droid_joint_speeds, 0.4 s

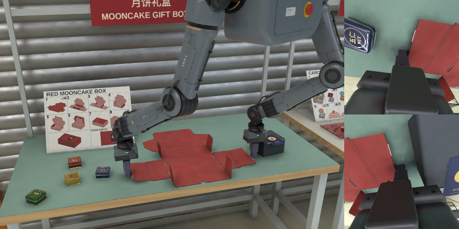R joints -34 3 -10 92 7 -58 31, 158 -203 18, 0 0 -100, -44 -90 0, 0. L joints 7 9 3 57 -18 -63 -14, 415 320 17, 0 0 -100, -44 -90 0, 0. Torso joints 680. Base. Camera -644 973 775, 70 -60 -37, -65 -76 -1

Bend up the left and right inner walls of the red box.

[0.00, 0.01, -0.11, 0.09, 0.12, -0.09, -0.01, 1.00, -0.13, -0.04, -0.02, 0.26, 0.00, -0.13, 0.06, 0.99, 0.000, 0.000, 0.000, 0.000]
